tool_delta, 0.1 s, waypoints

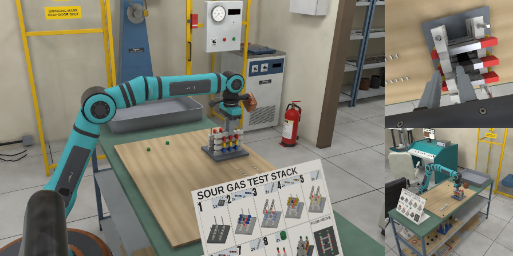R 167 626 1441, 0 100 0, -42 0 91, 24. Base. Camera 758, 0 39 92, 100 -1 0

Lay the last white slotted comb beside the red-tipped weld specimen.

R502484480500500509500 B500501500
